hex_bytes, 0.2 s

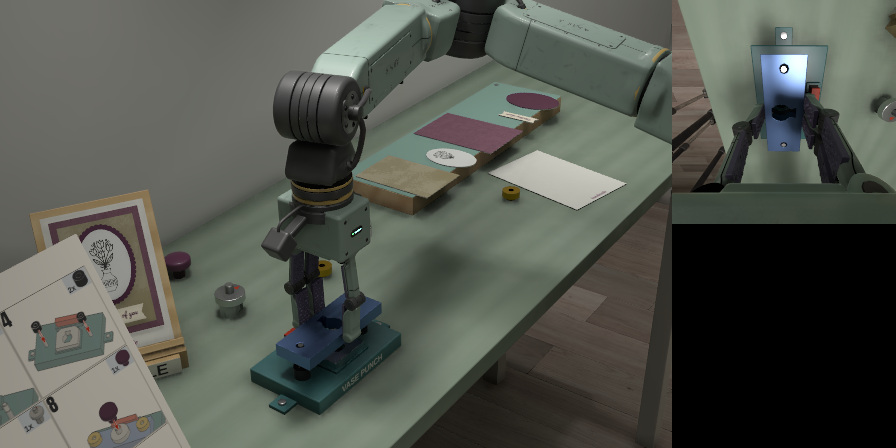R -32 591 861, 0 100 0, -78 0 62, 47. Base. Camera 660, -2 48 88, 100 4 0

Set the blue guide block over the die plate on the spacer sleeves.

7FF7FD825800800800B1C800800800
